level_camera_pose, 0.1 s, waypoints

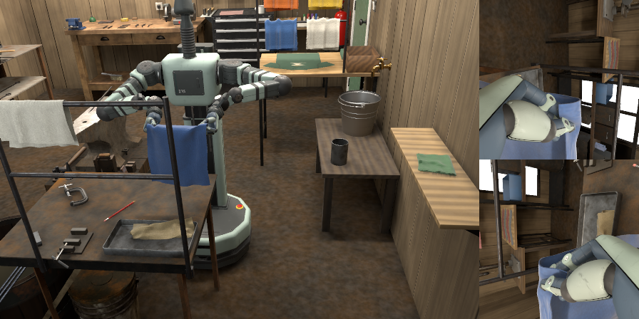R -360 637 1472, 45 -27 -85, -42 77 -47, 0, tips 15 35 105, 19 42 106, 6 40 106, -10 38 102. L -178 637 1457, -62 -28 -73, -29 -79 54, 0, tips 12 -36 104, 18 -41 105, 3 -39 105, -10 -39 102. Base. Camera 1724, -2 47 88, 100 4 0
R410659618545473415458577453000t500500500i500500500m500500500r500500500 L455659614438472427471421554000t500500500i500500500m500500500r500500500 B500500500

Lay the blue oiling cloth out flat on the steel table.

R410662618545472415457577452000t501529485i496482491m498492495 L455662614438472427472421555000t505471484i497518491m501508495r500499500
